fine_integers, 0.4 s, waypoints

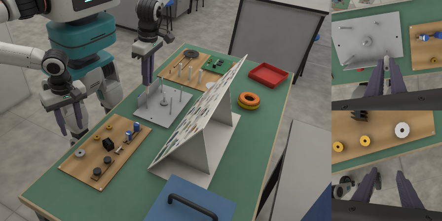R 366 -341 35, 0 0 -100, -25 -97 0, 45. L 469 -64 137, 0 0 -100, 17 -99 0, 13. Base. Camera 988 -679 686, -43 62 -65, 79 61 5
36572,-34130,3490,31150,-3994,-18,4515,46898,-6401,13651,31294,2704,-38,1260,0,0,0

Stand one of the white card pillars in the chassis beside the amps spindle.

36572,-34124,3495,31146,-3992,-15,4516,46888,-6402,12811,31291,2704,-19,0,6,3,-3
